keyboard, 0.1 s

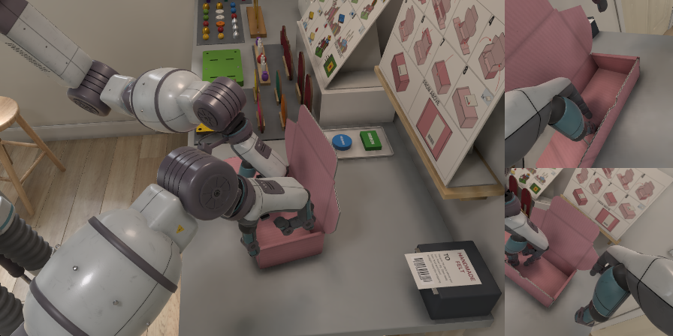R 36 617 506, 10 99 5, 90 -12 42, 58, tips 22 4 153, 21 111 155, 8 54 93. L -5 746 718, -16 99 7, -96 -17 22, 1, tips 21 -44 153, 23 -76 157, 9 -54 93. Base. Camera 775, -2 67 74, 100 2 0

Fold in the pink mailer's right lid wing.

R> d6 r1 s5 k1 e1 j2 x1 L> a3 f6 s1 e1 j1 z7
